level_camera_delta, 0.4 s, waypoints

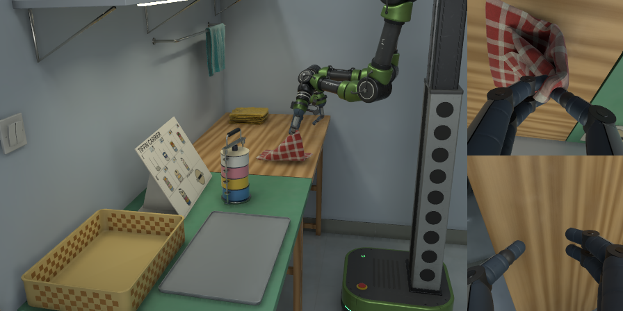R 350 673 2407, -36 93 10, -90 -38 24, 49, tips 0 -33 145, 12 33 146, -12 33 147. L 240 641 2104, -25 96 9, -23 3 -97, 0, tips 0 12 145, 12 -2 146, -12 -1 147. Base. Camera 787, -1 33 94, 100 4 0

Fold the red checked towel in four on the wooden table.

R485508420498503498501t500500500i500500500m500500500 L480512436526427507500t500484493i500511494m500514492 B500500500
